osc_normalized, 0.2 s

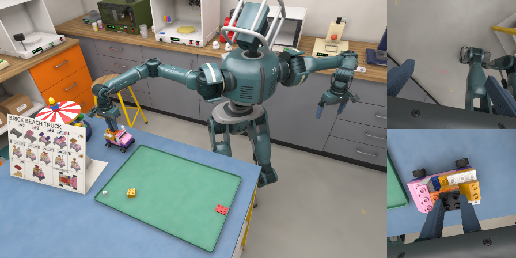R -26 -703 119, 1 0 -100, -65 -76 0, 24. L 249 328 148, 0 1 -100, 0 -100 -1, 110. Base. Camera 1003 -520 906, -74 17 -66, 26 96 -5

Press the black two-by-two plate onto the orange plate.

[0.002, 0.000, -0.020, 0.000, 0.000, 0.000, 0.76, 0.000, 0.000, 0.000, 0.000, 0.000, 0.000, -1.00, 0.000, 0.000, 0.000]
